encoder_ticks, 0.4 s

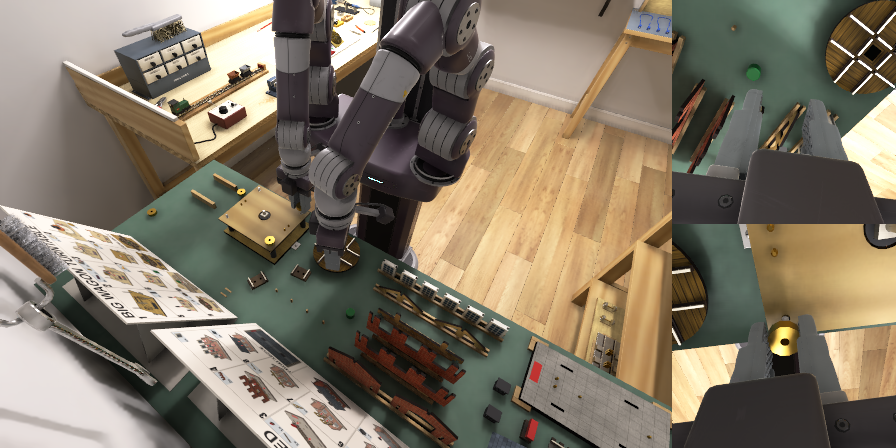R joints -27 1 38 120 0 21 25, 291 -70 860, 0 0 -100, 6 -100 0, 23. L joints -9 10 24 101 0 46 -57, 416 130 942, -1 0 -100, -92 -39 0, 34. Torso joints 640. Base. Camera 731 349 1508, -52 -36 -77, -58 82 1
1735,2059,2479,3415,2043,2284,2328,23,1941,2159,2326,3192,2047,2566,1395,34,640,0,0,2048

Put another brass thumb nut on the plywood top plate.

1735,2082,2498,3405,2042,2253,2328,13,1941,2160,2326,3192,2047,2566,1395,34,640,0,0,2048
